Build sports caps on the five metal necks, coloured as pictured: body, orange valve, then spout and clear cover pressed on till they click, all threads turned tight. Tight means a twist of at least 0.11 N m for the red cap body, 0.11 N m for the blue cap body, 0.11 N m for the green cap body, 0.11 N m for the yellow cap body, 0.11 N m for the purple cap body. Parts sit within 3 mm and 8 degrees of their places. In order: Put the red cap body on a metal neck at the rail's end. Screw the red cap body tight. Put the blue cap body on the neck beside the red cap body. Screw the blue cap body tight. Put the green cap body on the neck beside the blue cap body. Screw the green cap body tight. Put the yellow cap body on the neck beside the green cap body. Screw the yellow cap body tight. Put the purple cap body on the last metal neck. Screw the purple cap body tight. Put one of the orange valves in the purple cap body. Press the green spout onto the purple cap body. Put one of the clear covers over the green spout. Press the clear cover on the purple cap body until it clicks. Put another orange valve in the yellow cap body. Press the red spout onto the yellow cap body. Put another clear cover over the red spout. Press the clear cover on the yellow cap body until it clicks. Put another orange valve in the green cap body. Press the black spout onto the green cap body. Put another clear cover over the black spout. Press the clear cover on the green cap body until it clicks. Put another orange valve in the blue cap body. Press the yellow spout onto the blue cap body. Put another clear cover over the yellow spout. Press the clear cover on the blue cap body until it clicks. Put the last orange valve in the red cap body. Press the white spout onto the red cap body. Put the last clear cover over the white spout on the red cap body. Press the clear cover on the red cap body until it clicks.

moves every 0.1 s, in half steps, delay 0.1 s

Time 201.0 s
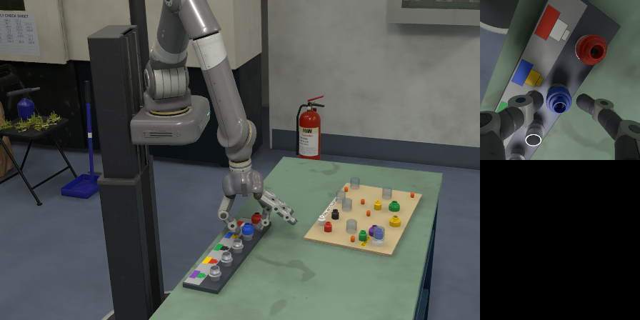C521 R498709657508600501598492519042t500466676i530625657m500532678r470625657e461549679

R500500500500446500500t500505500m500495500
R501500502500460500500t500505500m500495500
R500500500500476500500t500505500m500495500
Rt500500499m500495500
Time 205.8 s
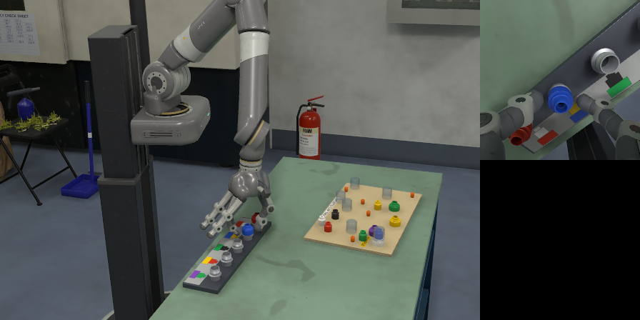C521 R498710657493600496415492448043t500466676i530624657m500532678r470622660e500554706

R498500501500388500500
R498498501500388500500
R498498501500388500500
R500500500502388499500r500503497
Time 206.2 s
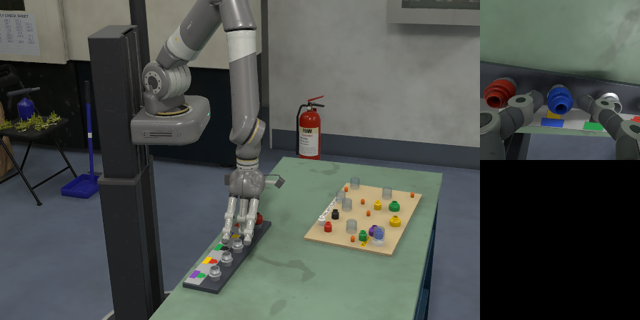C521 R498710657498600492484492402043t500466676i530624657m500532678r470621661e488549698

R499500498502388499500
R497500499500388500500
R500500500500392500500t500505500m500497501r500505496
R500500500502410499500m500496501
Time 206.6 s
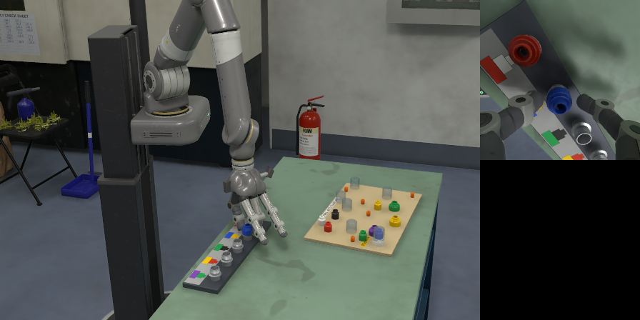C521 R498710657505600494565492425043t500466676i530624657m500532678r470620661e476548689

R499500498502432499500t500505500m500496500
R499500498500450500500t500505500m500494500
R500500500500466500500t500505500m500494500
R500500500500484500500t500500499m500495500
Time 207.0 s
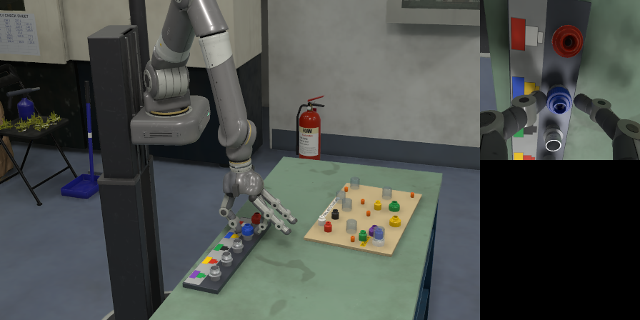C521 R498710657507600498596492472033t500471676i530624657m500528678r470623659e468548683

R501500497500496500500t500499500m500494500
R502500499t500505499m500493498
Rt500514496i500497503m500483493r500498501
R498500501500504500500t500522492i500493506m500473487r500495504
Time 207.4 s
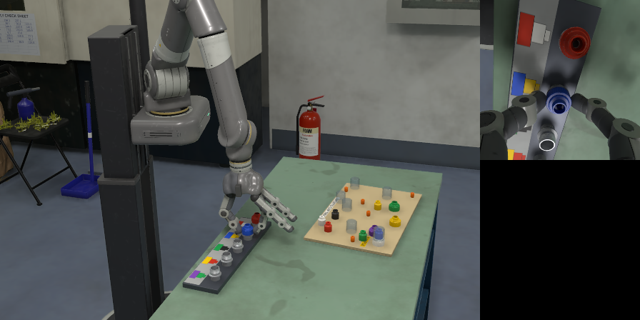C521 R498710657508600498598492480029t500471676i530624657m500523679r470623659e467549682

R500502500500514500500t500523491i500492506m500470486r500492507
R500502500500526500500i500492506r500493505
R500502500500534500500i500492506r500495504
R502502499500536500500i500492505r500495503
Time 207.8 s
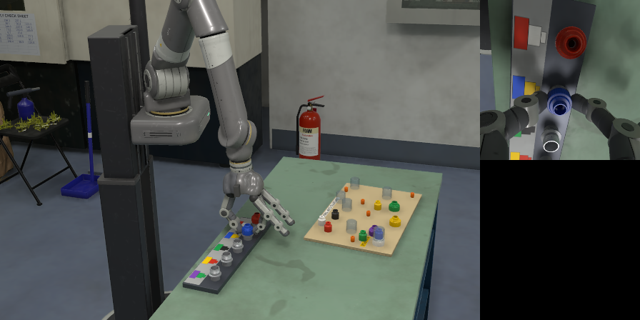C521 R498710657507600498595492470025t500474675i530616664m500522678r470613667e468549683

R499502498500532500500i500492505m500469486r500494504
R500502500500526500500i500492505
R500500500500522500500i500492505r500495503
R500500500500518500500i500492505
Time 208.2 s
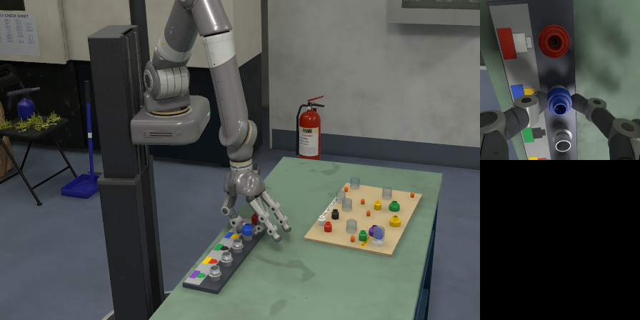C521 R498710657506600496586492449025t500474675i530607670m500522678r470607671e471548685

R500502500500514500500
R500500500500510500500i500496502r500498501
hold
Rr500497501
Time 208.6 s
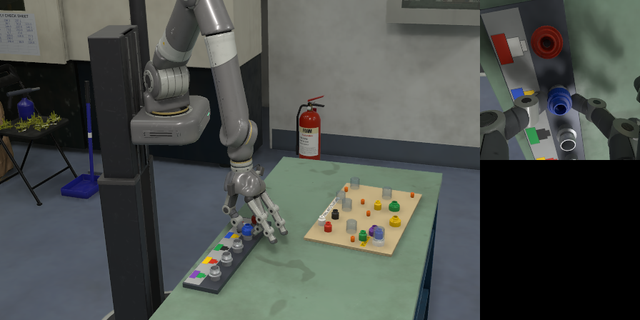C521 R498710657506600495581492442025t500474675i530599675m500522678r470603673e473548686

Ri500498500
Rr500497501
Rt500516495i500499500m500477491r500498501
Rt500505499i500501500m500492498r500501500
R500498500t500499500i500502500m500501500
Rt500498500i500501500m500502500
Rt500497500m500503500
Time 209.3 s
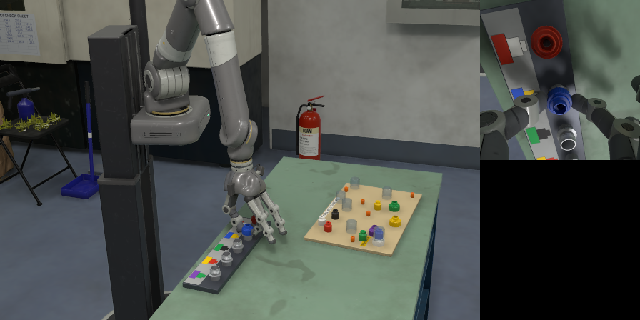C521 R498710657506600495581492442027t500473676i530597675m500523678r470601674e472548686

Rt500496500m500503500
Rt500493500i500513492m500508500r500511493
Rt500495500i500517490m500506500r500517488
R500498500i500521486m500505500r500518487
